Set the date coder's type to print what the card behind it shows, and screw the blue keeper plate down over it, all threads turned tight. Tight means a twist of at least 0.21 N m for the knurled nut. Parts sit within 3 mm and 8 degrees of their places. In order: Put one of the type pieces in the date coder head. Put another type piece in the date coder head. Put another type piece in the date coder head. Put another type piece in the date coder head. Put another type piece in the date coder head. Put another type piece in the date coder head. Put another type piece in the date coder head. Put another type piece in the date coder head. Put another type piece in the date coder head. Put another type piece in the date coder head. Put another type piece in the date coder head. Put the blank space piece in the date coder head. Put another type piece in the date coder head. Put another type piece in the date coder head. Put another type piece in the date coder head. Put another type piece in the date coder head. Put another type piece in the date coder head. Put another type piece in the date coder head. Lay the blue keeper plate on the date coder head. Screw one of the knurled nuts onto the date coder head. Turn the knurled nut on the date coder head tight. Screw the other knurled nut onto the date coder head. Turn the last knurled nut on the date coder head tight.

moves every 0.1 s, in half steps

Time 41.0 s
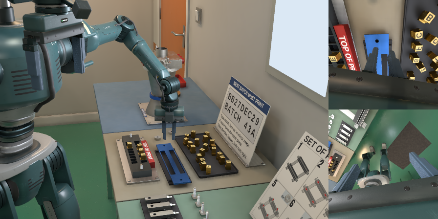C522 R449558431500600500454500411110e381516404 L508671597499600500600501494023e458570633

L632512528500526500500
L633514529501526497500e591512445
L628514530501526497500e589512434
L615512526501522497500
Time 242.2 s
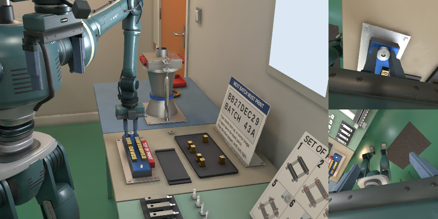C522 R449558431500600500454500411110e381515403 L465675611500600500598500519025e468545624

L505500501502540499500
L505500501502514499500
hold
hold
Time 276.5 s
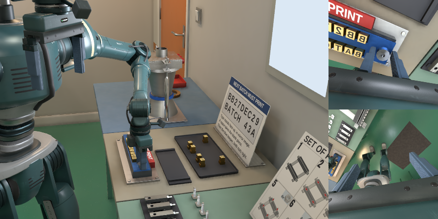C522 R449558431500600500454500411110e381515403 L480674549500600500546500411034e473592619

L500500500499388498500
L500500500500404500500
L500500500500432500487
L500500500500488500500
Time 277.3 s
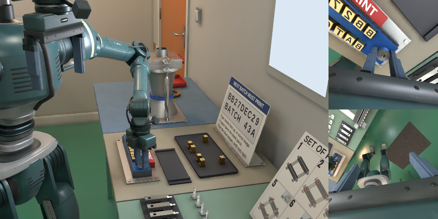C522 R449558431500600500454500411110e381515403 L480674549500600500558500419027e473592619

L500500500500612500490
L500500500501614502500
L500500500501616502500
L500500500500616500500e510490497
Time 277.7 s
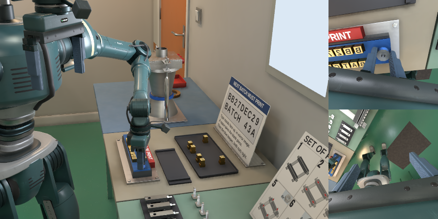C522 R449558431500600500454500411110e381515403 L480675549500600500476500403027e474591618

L500500500500614500500
L500500500503614501500
L500502500502614499500
L500502500500612500500
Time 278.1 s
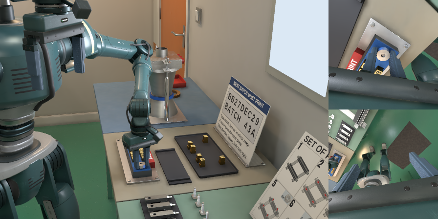C522 R449558431500600500454500411110e381515403 L480675549500600500410500455027e476590618

L500502500500616500500
L500502500500616500500
L501502502500614500500e507490496
L501502502500612500500
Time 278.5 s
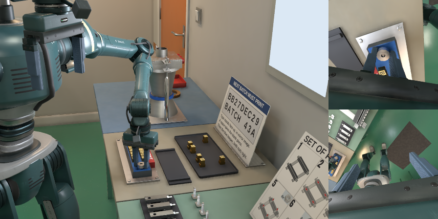C522 R449558431500600500454500411110e381515403 L480675549500600499405500531027e477588617

L501502502502612499500
L500502500502612499500
L500502500503614501500
L500502500501614502500
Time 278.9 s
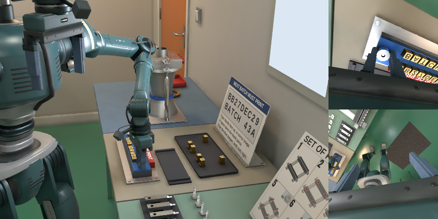C522 R449558431500600500454500411110e381515403 L480675549501600500462501593027e478587617

L500502500501612502500e509492495
L500502500500614500500
L500502500502614499500
L500502500502616499500
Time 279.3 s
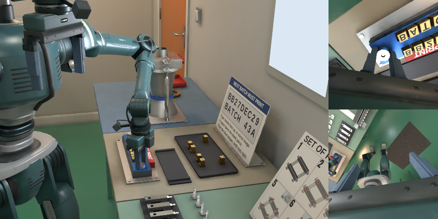C522 R449558431500600500454500411110e381515403 L480675549500600500556500583027e479585616

L500502500502612499500
L500502500502594499500
L500502500502572499500
L500502500500540500500
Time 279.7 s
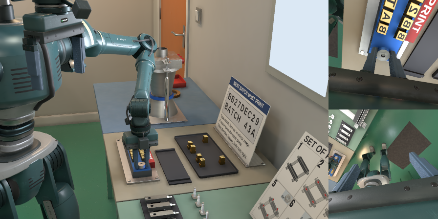C522 R449558431500600500454500411110e381515403 L480675549500600500597500526027e480585616

hold
hold
hold
L500500500500470500510e503500494
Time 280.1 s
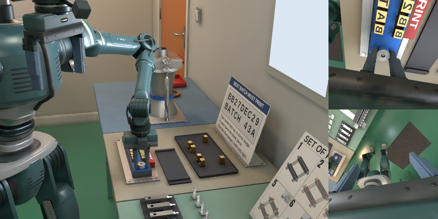C522 R449558431500600500454500411110e381515403 L480675549500600500598500520027e480584616

L500500500500438500507
L500500500500412500500
L500500500500394500500
L500500500500388500500
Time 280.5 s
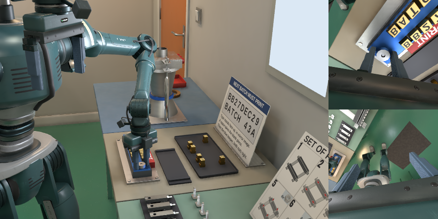C522 R449558431500600500454500411110e381515403 L480675549500600500568500573034e480585616

L500500500500386500500
L500500500500386500500
L500500500499384498500
L500500500499386498500e499502498
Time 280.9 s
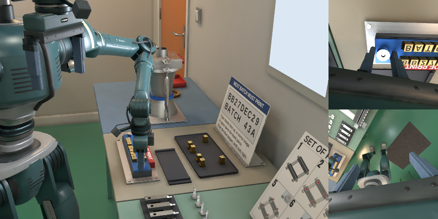C522 R449558431500600500454500411110e381515403 L480675549500600500487500599034e478587617

L500500500500388500500
L502498499500386500500
L500500500500384500500
L500500500499386498500
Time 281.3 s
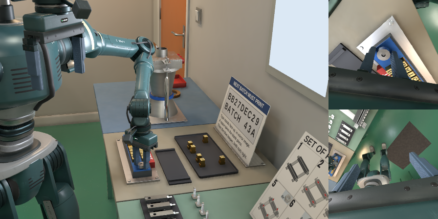C522 R449558431500600500454500411110e381515403 L480675549500600500416500554034e477588617

L500500500499384498500
L500500500500388500500
L500500500500388500500
L500500500499386498500
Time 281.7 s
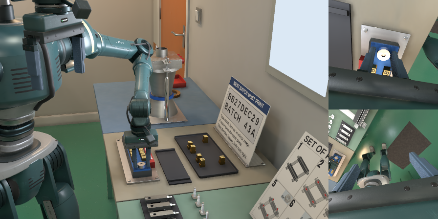C522 R449558431500600500454500411110e381515403 L480675549500600500404500471034e476590618

L500500500499384498500
L500500500500386500500e498502501
L500500500500388500500
L500500500499386498500
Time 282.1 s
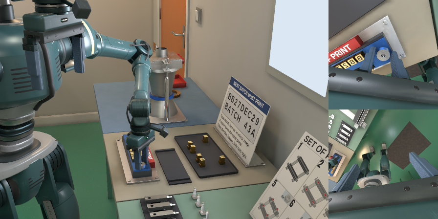C522 R449558431500600500454500411110e381515403 L480675549500600500461500408034e475591618

L498500501499384498500
L500500500500386500500
L502500499500386500500
L500500500500386500500
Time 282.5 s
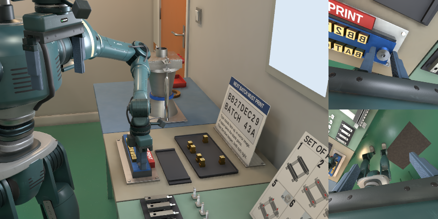C522 R449558431500600500454500411110e381515403 L480675549500600500547500411034e473593619

L500500500500390500500e498502501
L500500500499406498500
L500500500499432498487
L500500500500490500500
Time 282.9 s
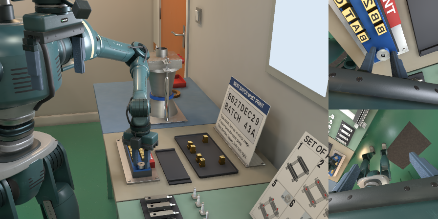C522 R449558431500600500454500411110e381515403 L480675549501600500593499462028e472593619

L500500500500546500500
L500500500500584500500
L500500500501606502500
L500500500501612502492
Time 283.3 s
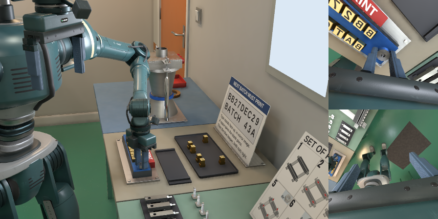C522 R449558431500600500454500411110e381515403 L480675549500600500567499426026e473593619

L500500500500612500500
L500500500500614500500
L500500500502614499500e511490496
L500500500502614499500
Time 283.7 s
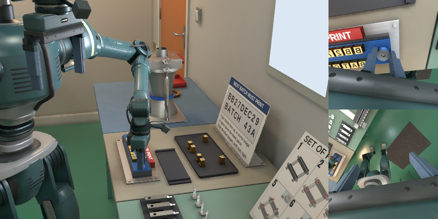C522 R449558431500600500454500411110e381515403 L480675549500600500476500403026e475591618

L500500500501614502500
L498500501501616502500
L498500501500614500500
L500500500500612500500
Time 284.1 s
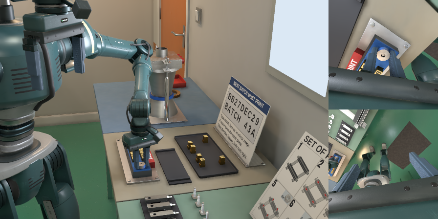C522 R449558431500600500454500411110e381515403 L480675549500600500410500456026e476590618

L500500500500614500500
L501500502500614500500
L501500502500616500500e509488495
L501500502502616499500
